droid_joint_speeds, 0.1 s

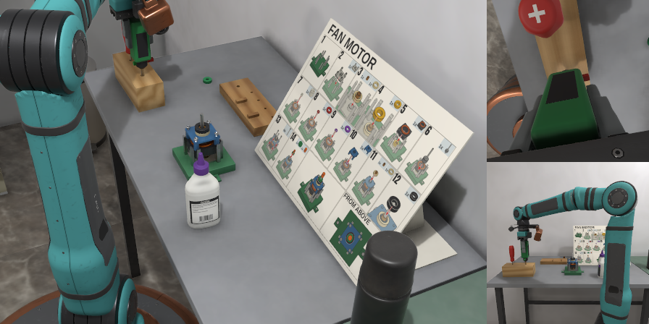R joints -45 -5 104 0 81 147, 445 383 167, 0 0 -100, 98 -21 0, 42. Camera -248 -828 889, 50 60 -62, 77 -64 0

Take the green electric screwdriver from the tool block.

[0.00, -0.01, -0.11, 0.00, 0.12, 0.00, 0.75]
